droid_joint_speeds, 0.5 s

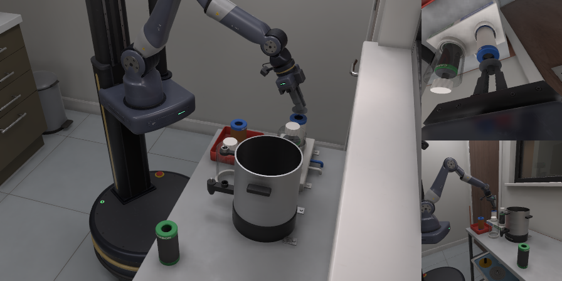R joints -28 38 76 -1 38 0, 590 279 196, 42 21 -88, -47 88 -1, 16. Torso joints 497. Base. Camera 1400 -701 957, -65 49 -59, 61 79 -1

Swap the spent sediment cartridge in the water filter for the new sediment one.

[0.00, 0.01, 0.04, 0.00, -0.05, -0.01, 0.92, 0.000, 0.000, 0.000, 0.000]
